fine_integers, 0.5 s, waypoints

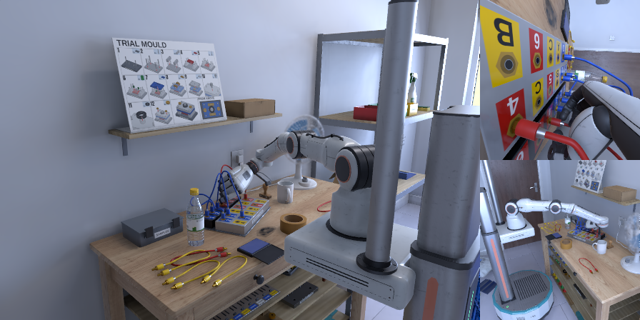R 779 -151 64, 65 49 -58, -59 81 2, 10, tips 25 44 155, 25 90 157, 9 60 104, -14 57 95, -30 56 85. Base. Camera -325 906 641, 66 -71 -25, -74 -68 0
77949,-15061,6421,-6800,21118,3742,982,2466,4401,15455,2482,8987,15669,910,6037,10383,-1382,5650,9534,-3045,5569,8510,0,0,0

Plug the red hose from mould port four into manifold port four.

77906,-14899,7038,-6906,21129,3537,921,2465,4415,15463,2462,8869,15660,835,6083,10495,-1412,5720,9470,-3037,5498,8519,-19,24,4
